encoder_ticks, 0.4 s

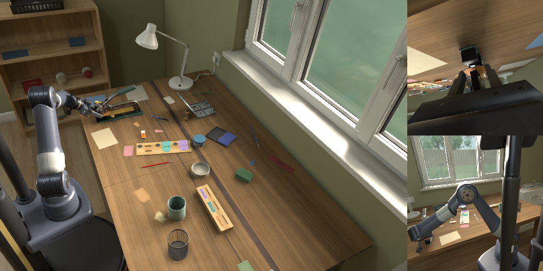R joints -64 41 78 -55 62 103, 439 410 805, 72 -16 -67, 20 98 -2, 47. Torso joints 297. Base. Camera -12 -1048 1929, 49 57 -66, 79 -61 5
1320,2516,2936,1422,2749,3224,47,297,0,0,2048

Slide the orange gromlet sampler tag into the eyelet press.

1325,2517,2934,1421,2745,3220,37,297,0,0,2048
